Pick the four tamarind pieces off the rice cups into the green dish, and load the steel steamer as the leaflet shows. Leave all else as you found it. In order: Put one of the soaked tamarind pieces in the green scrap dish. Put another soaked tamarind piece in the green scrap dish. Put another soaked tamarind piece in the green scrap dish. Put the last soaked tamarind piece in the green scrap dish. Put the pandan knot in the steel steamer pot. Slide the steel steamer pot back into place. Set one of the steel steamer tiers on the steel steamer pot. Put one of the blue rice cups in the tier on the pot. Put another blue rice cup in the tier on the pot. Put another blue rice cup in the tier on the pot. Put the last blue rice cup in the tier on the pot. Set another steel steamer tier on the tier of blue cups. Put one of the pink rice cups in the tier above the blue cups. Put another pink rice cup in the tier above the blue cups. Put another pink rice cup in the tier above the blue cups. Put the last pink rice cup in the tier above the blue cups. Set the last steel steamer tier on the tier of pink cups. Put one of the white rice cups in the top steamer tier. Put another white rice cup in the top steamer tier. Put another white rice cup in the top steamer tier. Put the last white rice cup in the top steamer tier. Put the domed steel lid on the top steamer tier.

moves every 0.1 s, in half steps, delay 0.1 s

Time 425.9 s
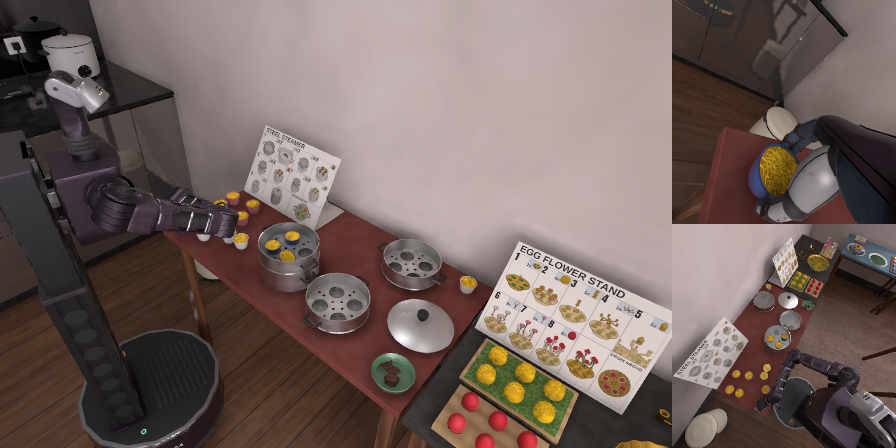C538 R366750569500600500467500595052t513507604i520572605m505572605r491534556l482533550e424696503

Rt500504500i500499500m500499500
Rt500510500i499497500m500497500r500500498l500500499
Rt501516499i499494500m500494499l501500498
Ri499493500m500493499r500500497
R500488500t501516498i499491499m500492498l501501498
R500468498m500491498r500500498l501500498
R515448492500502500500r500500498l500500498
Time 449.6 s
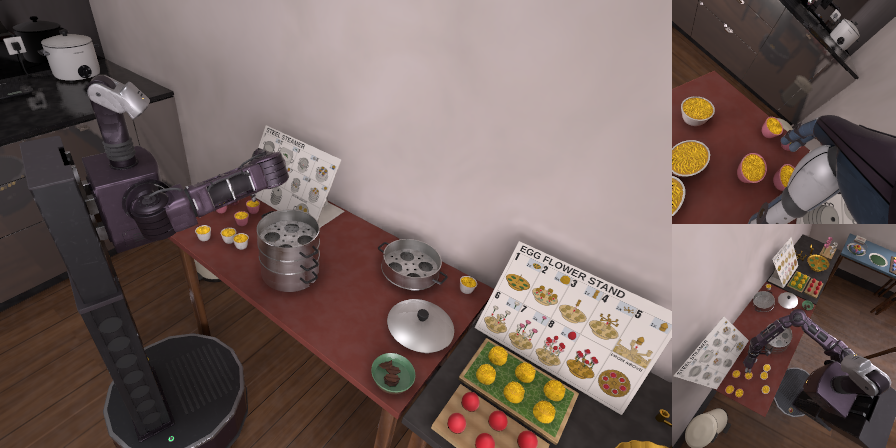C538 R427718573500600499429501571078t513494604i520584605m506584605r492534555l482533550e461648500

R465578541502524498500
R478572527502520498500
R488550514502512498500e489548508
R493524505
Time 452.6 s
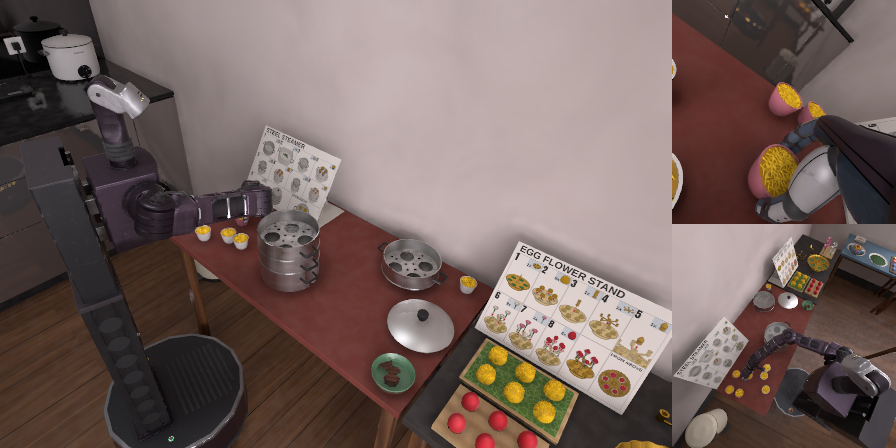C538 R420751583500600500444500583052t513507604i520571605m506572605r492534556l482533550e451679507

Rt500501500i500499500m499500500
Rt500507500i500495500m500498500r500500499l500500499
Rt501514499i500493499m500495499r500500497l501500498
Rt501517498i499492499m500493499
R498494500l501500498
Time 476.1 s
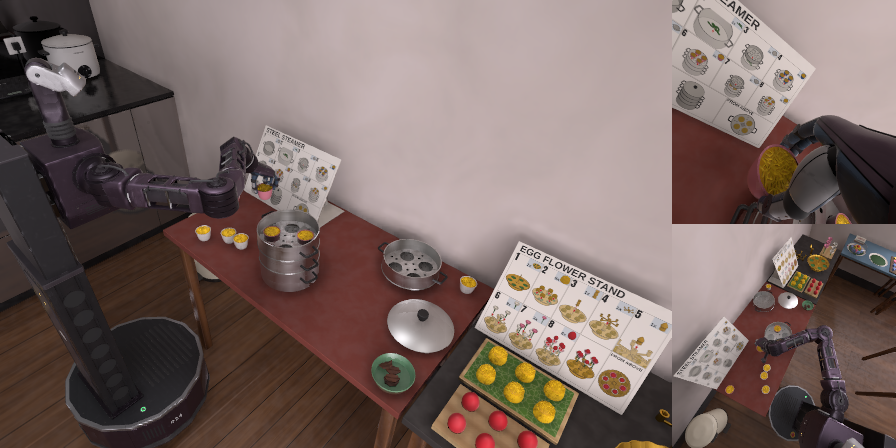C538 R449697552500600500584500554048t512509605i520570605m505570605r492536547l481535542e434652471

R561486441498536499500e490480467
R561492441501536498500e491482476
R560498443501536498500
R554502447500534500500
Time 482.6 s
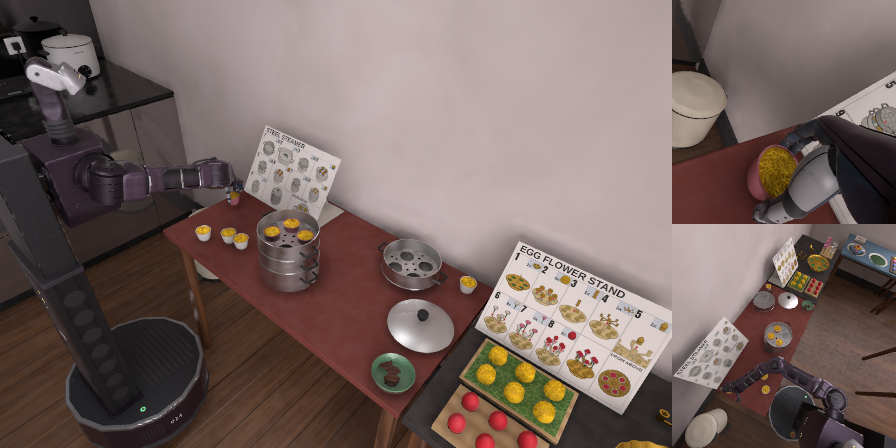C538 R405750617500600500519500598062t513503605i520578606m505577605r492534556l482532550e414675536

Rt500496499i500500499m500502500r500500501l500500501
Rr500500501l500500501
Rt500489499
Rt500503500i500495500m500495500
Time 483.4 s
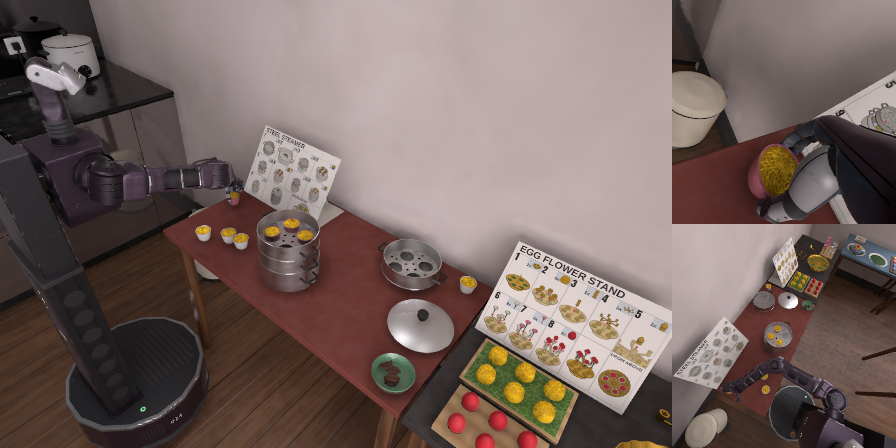C538 R405750617500600500519500598053t513507605i520572605m505572605r492534555l482532550e414675536

Rt500504500m500495500
Rt500502500i500498500m500499500
Rt500508500i500494500m500496499r500500499
Rt500514499i500492500m500493499r500500497l501500498
Rt501515498i500493499m500492498
R497496501t501516498i499492499m500491498
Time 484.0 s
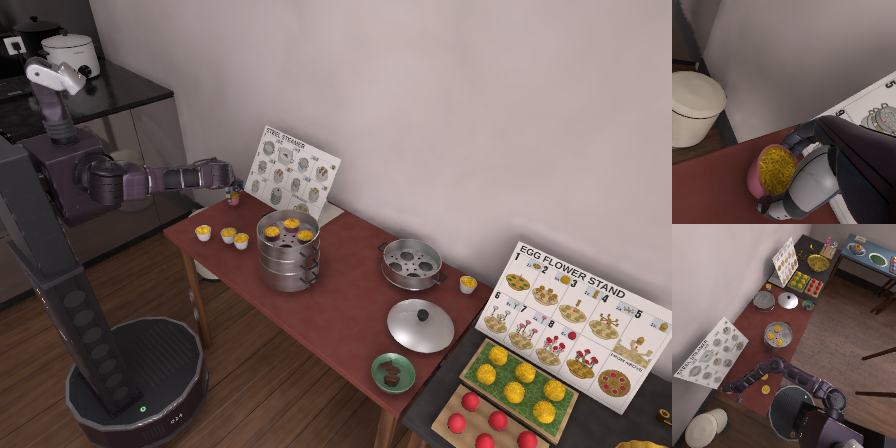C538 R405750617500600500519500598049t513509605i520571605m505570605r492534554l482532549e414675536

R498478499500498500500r500500498l501500498
R495456498500494500500i499492500r500500498e516464494
R481442487500482500500r500500498l500500498e525452489
R468438477500472500500e527448483
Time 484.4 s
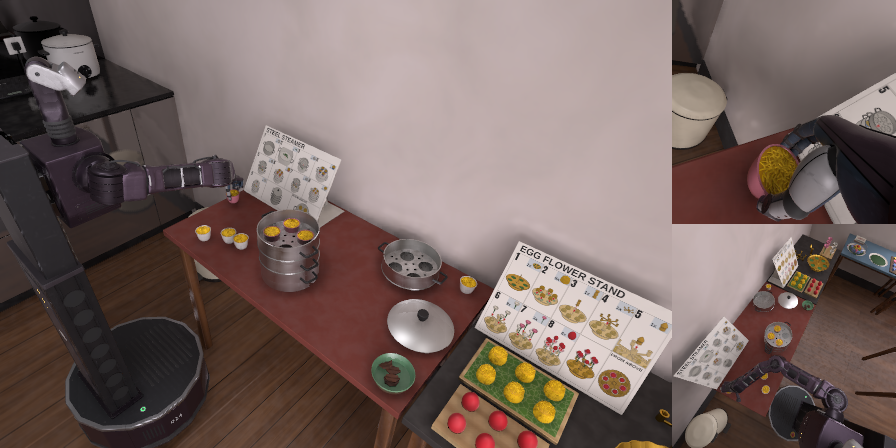C538 R405746617500600500517500598048t513510605i520570605m505569605r492533551l483532547e415672536

R457438468500464500500r500500498l500500498e527450479
R451442463500462500500e523450477
R447444461500460500500e518448479
R444444462499460502500e516448483
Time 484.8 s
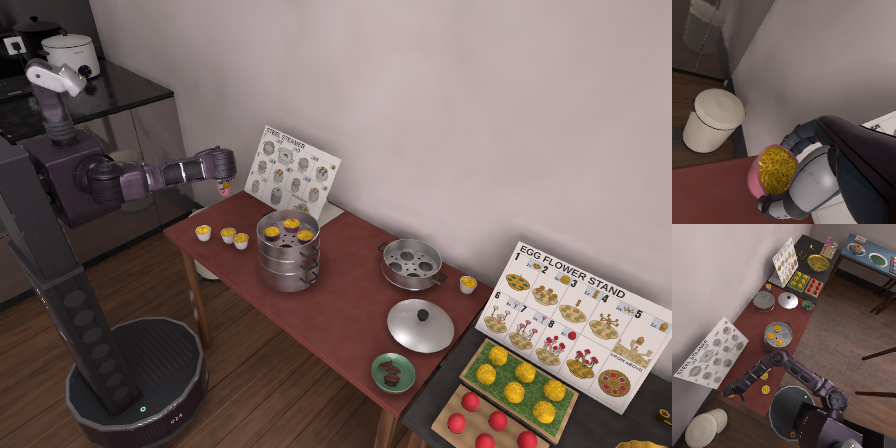C538 R397734611501600500494500600048t513509605i520570605m505569605r492533549l482533544e421662531

R445446461497460501500r500501499l500501499
R445448461498462499500
R445442461500460500500
R443446460499460502500
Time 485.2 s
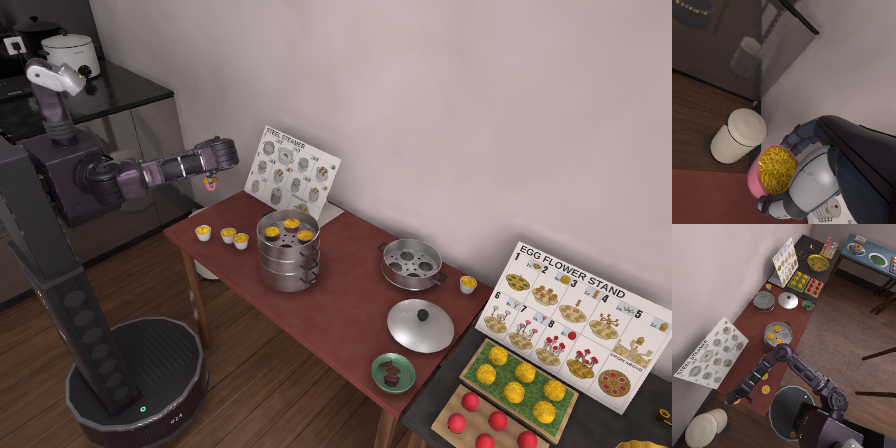C538 R386723603501600500466500594048t513509605i520570605m505569605r492534548l482533544e424651528

R443446460497460501500r499501499l500501500
R443446460497460501500
R444446462499462502500
R444444462500460500500
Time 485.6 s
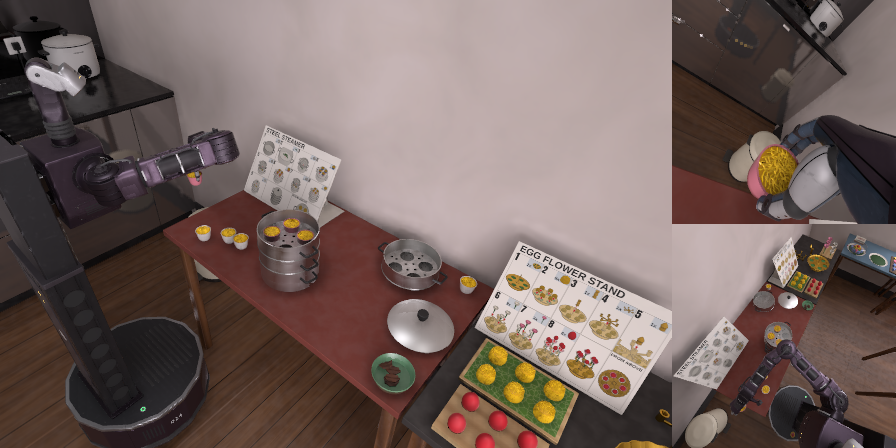C538 R375711594501600500441500581048t513509605i520570605m505569605r492535548l482534543e425645525

R445446461498460499500e496478498
R445444461497460501500e496478500
R446444463499462502500
R451450468500464500500
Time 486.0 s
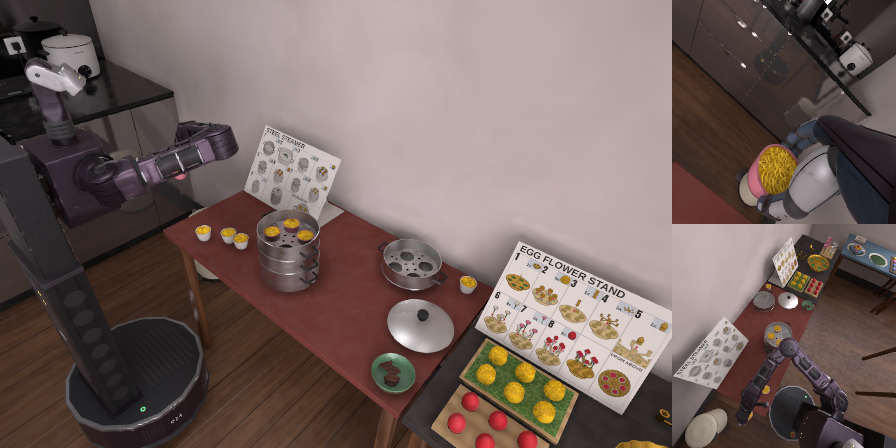C538 R365700586501600500421501561048t513509605i520570605m505569605r491535548l482534543e424640524

R460466472500470500500
R469482480497476501500
R481494489497488501500
R491498496500496500500
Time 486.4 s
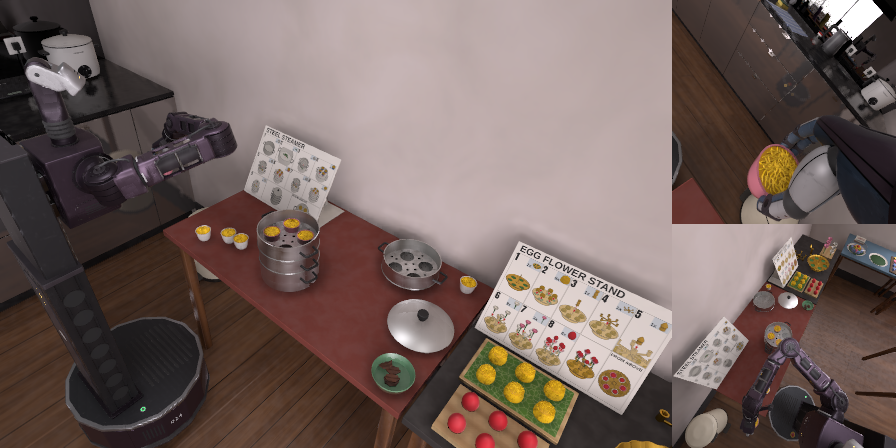C538 R357693580501600500409501542048t513509605i520570605m505569605r491535548l482534543e423639525

hold
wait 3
R497500501
hold
R496500500
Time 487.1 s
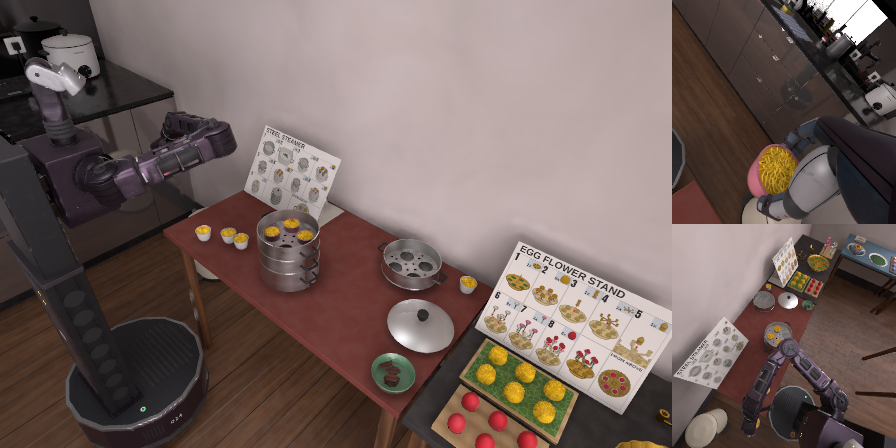C538 R356693579501600500409501540048t513509605i520570605m505569605r491535548l482534543e423639525

hold
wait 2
B500497501
B500491502
B500485504
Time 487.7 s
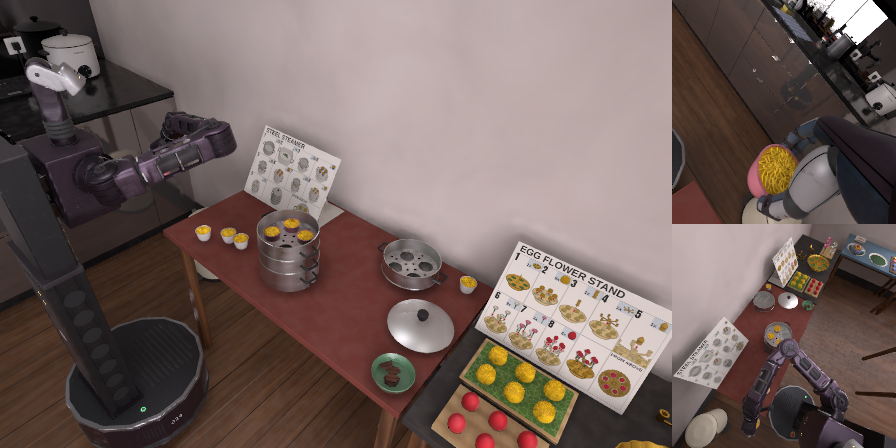C538 R356693579501600500408501540048t513509605i520570605m505569605r491535548l482534543e423639525

B501479506
B501473507
B501467508
B501462510
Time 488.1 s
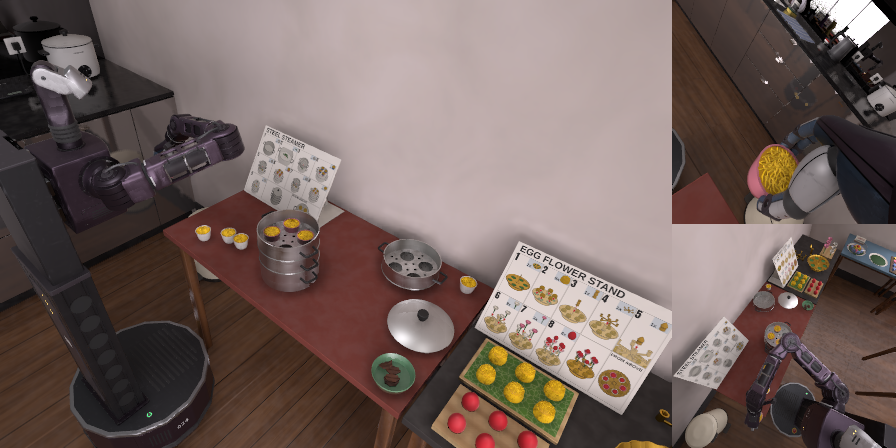C538 R362693574501600500408501539048t513509605i520570605m505569605r491535548l482534543e430639522

B502457512
B502452513
B502448514
B502444515
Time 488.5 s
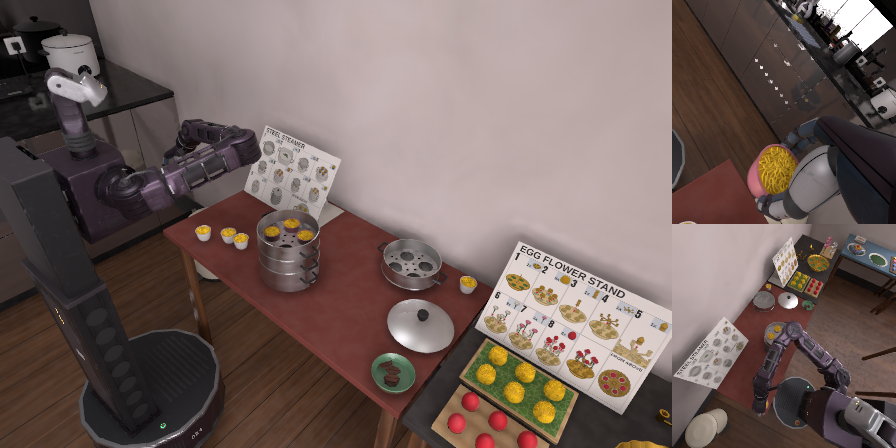C538 R374693564501600500406501535048t513509605i520570605m505569605r491535548l482534543e443639514

B502440516
B502438517
B503434518
B503433518
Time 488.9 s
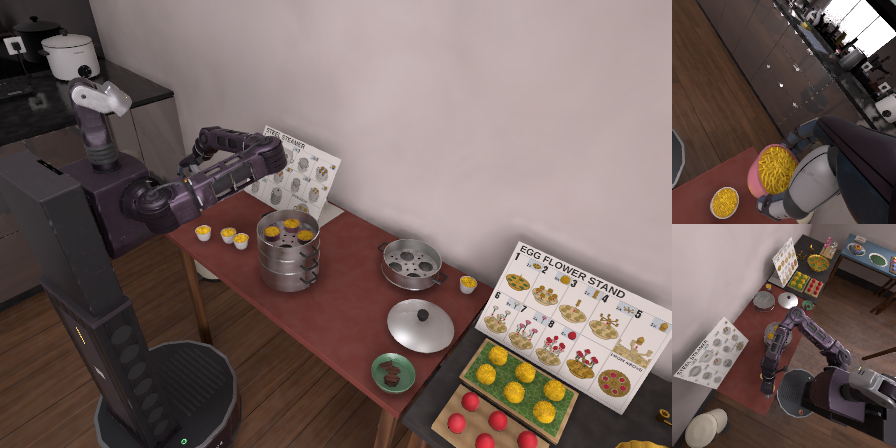C538 R392693550501600500405501531048t513509605i520570605m505569605r491535548l482534543e462639505

B503432518
B502431519
B503430519
B503432518
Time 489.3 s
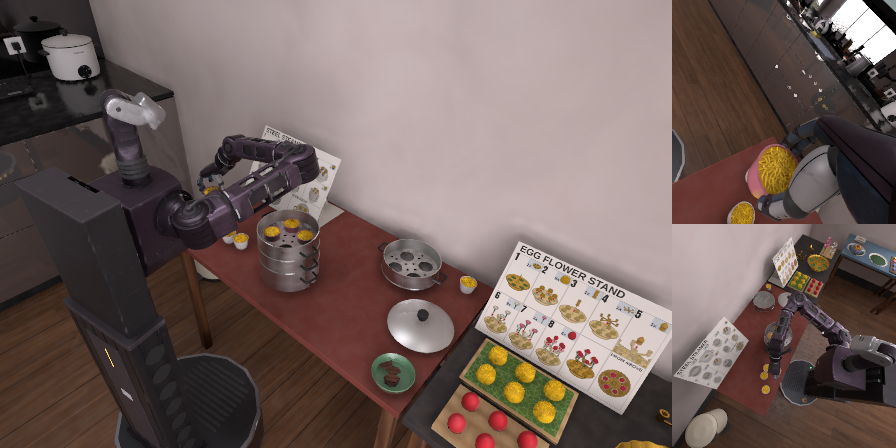C538 R412693536501600500403501525048t513509605i520570605m505569605r491535548l482534543e485639495

B503432518
B502433518
B502435518
B503438517
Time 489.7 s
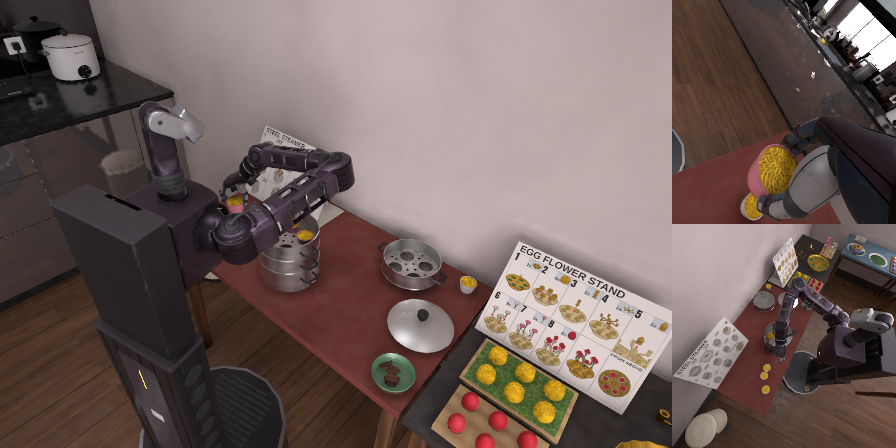C538 R433693523501600500402501520048t513509605i520570605m505569605r491535548l482534543e508639486

B503441516
B502444515
B501448514
B501451513
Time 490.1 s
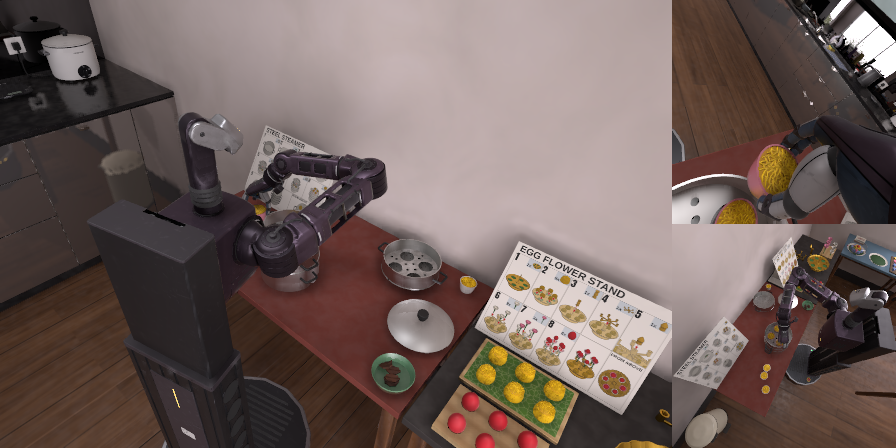C538 R449693515501600500401500516048t513509605i520570605m505569605r491535548l482534543e528639479

B502456511
B502461510
B501467509
B500473508
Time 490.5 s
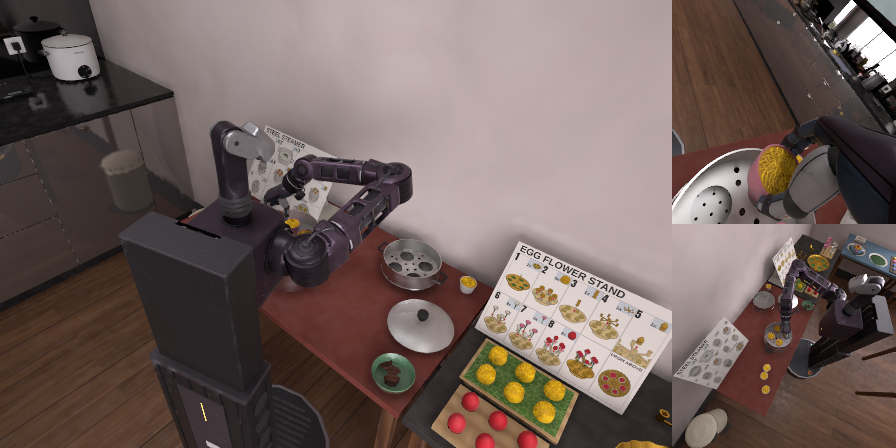C538 R465693507500600500401500512048t513509605i520570605m505569605r491535548l482534543e544639475

B500479506
B501485504
B501491502
hold
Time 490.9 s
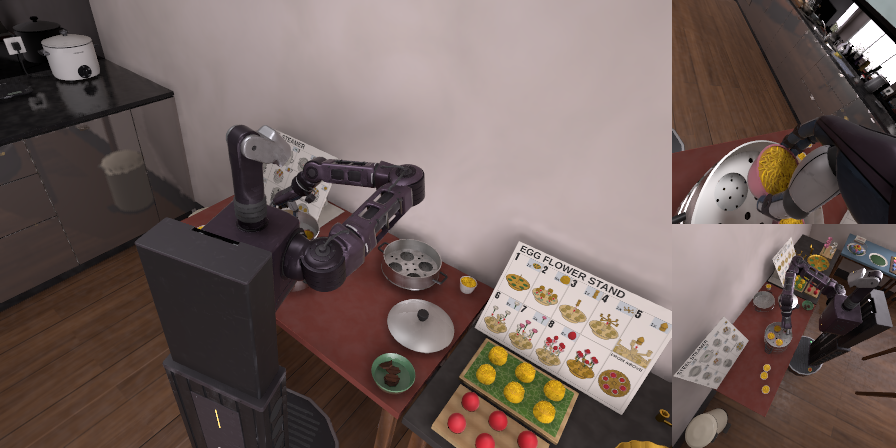C538 R471693504501600500401501510048t513509605i520570605m505569605r491535548l482534543e551639473

hold
hold
hold
hold
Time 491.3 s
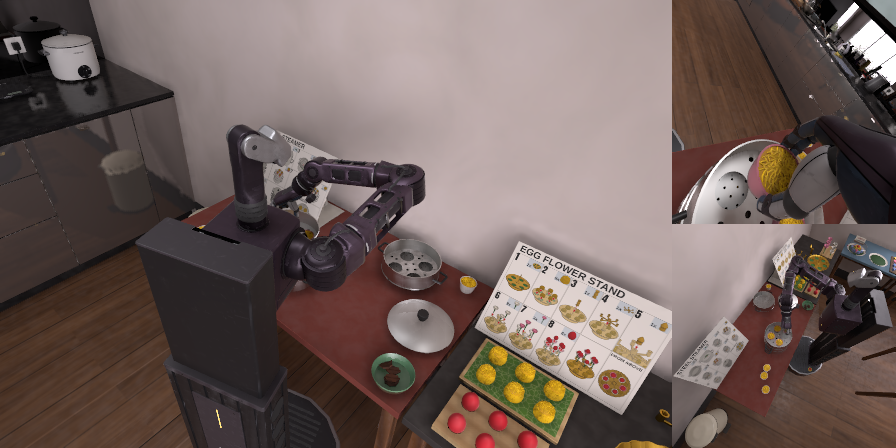C538 R471693504501600500401501510048t513509605i520570605m505569605r491535548l482534543e552639473

R498522496
R497544492
R495558493
R498560496
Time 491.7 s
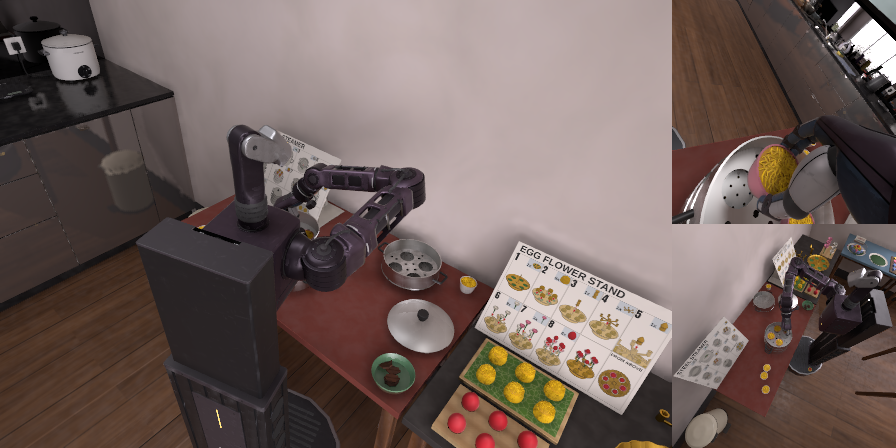C538 R472699503501600500401501510048t513509605i520570605m505569605r491535548l482534543e552642473

R497564497e499530507
R497560497m500493499r500501499l500501499e496526507
R499550499
R499540499
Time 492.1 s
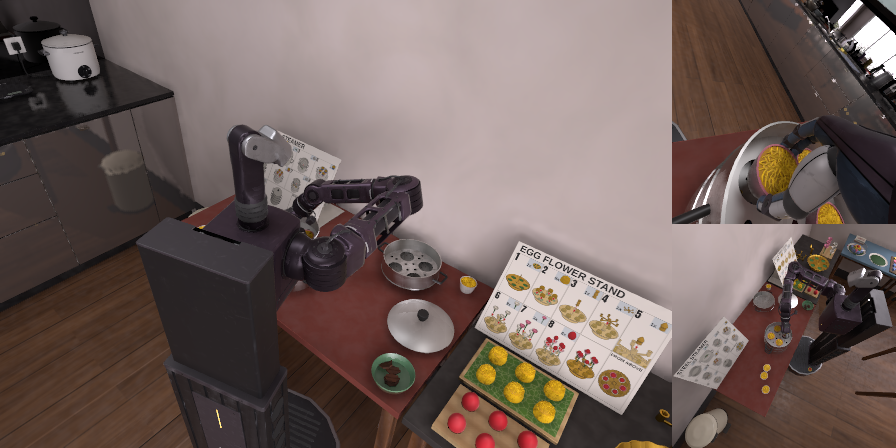C538 R471712502501600500401501510048t513510605i520570605m505569605r491535547l482535543e552648475

R499526499
R499516499
hold
hold
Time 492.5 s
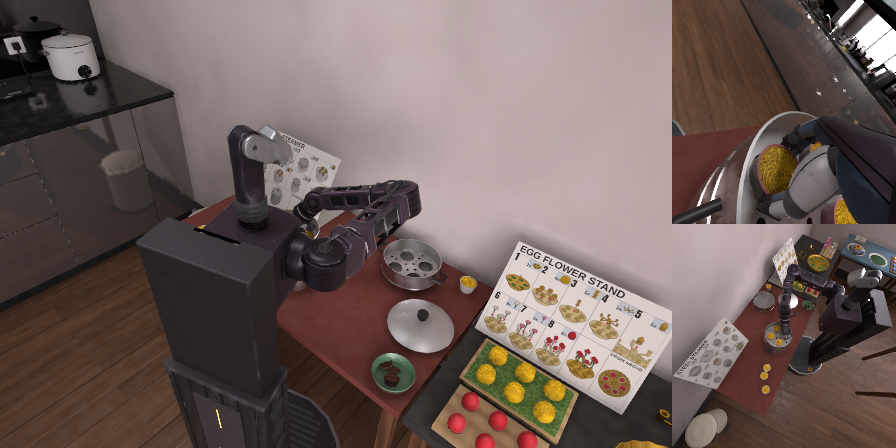C538 R472717503500600500401500511048t513510605i520570605m505569605r491536547l482535542e552652476

hold
R497498500t500508500i500496500m500496500
R497490500t500499500i500499500m500499500
R497472500t500498500i500502500m500502500
R499454499t500496500i500504500m500504500
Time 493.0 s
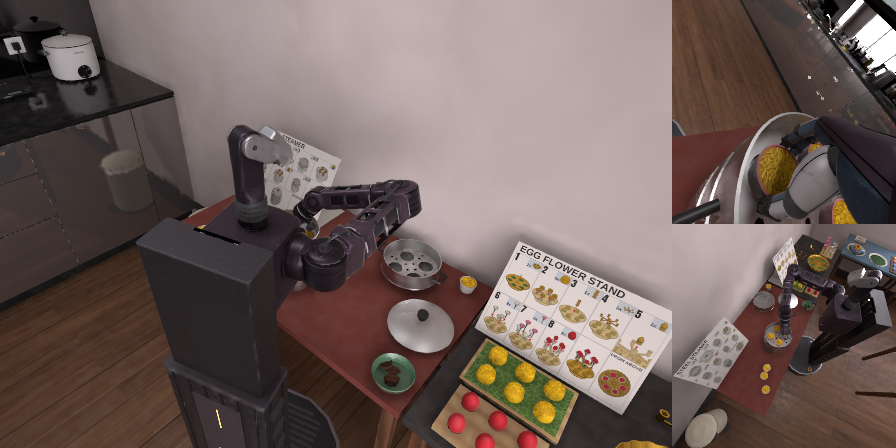C538 R472716503501600500401501511050t513508605i520570605m505570606r491536547l482535542e551652476

R513438501500506500500t500490500i500511500m500511500r500500501l500500501
R531432504500516500500t500484499i500515499m500514500r500498505l500498504e529456467
R560446508500524500500t500489500i500510500m500510500r500499504l500499503e540460452
R584468513500530500500t500496500i500503500l501498505
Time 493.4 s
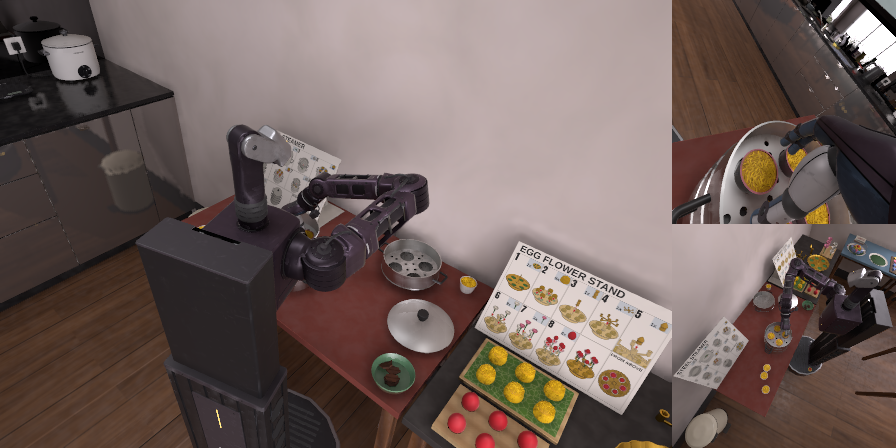C538 R475704503500600501401500516071t513498605i520582605m505580606r492535548l481535544e555645472

R597486517500534500500r500500502l500500503
R600496517500534500500
R602502518499534499500r500500502l500500501
R600506517499534499500r500500502e537506437
